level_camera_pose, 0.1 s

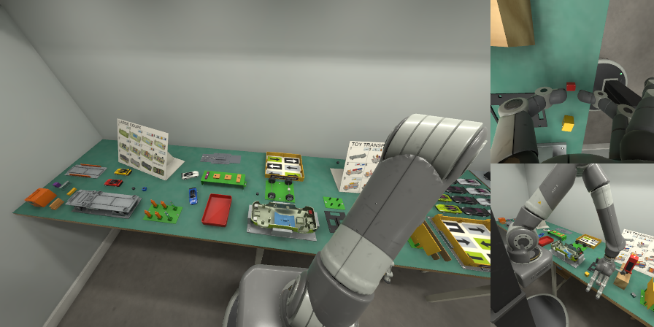R 532 782 252, -1 100 -7, -13 -7 -99, 17, tips 0 -21 157, 30 125 157, 0 19 160, -30 122 160. Base. Camera 811, 0 71 70, 100 0 0
R633696313499600493487493401017t500500500i500500500m500500500r500500500 B500500500

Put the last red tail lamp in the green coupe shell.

R633699313499600493487493401017r500504496
